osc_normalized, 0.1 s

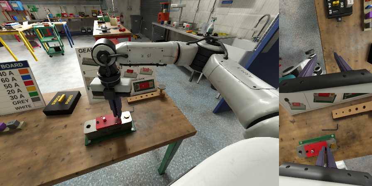R 441 -91 101, 0 0 -100, -51 -86 0, 8. L 390 293 121, 0 0 -100, 98 -18 0, 74. Base. Camera 145 -40 459, 67 -36 -65, -47 -88 0

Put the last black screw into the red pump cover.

[-0.002, -0.002, -0.015, 0.000, 0.000, 0.000, 1.00, 0.000, 0.000, 0.000, 0.000, 0.000, 0.000, -0.15, 0.000, 0.000, 0.000]
